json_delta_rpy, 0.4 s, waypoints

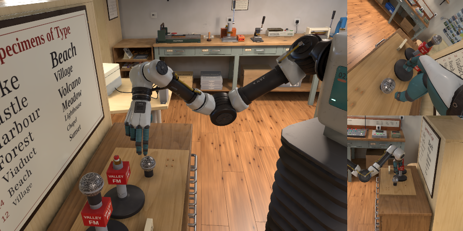R 533 -302 146, 7 -1 -100, 43 90 2, 70, tips 15 5 125, 24 90 125, 6 89 125, -10 40 66, -21 39 60. Base. Camera 717 385 597, -35 -82 -45, -92 40 -3

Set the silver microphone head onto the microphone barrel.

{"arm": {"position": {"x": -5.9, "y": -3.8, "z": -35.1}, "rotation": {"roll": 0.7, "pitch": 3.7, "yaw": -0.7}, "thumb": {"thumb_x": 0.1, "thumb_y": 0.1, "thumb_z": -0.1}, "index": {"index_x": 0.1, "index_y": 0.1, "index_z": 0.0}, "middle": {"middle_x": 0.0, "middle_y": 0.9, "middle_z": 0.0}, "ring": {"ring_x": 0.5, "ring_y": -0.2, "ring_z": 0.3}, "little": {"little_x": -0.1, "little_y": -0.6, "little_z": -0.4}}, "base": {"forward": 0.1, "left": -0.3, "turn_left": 0.0}}
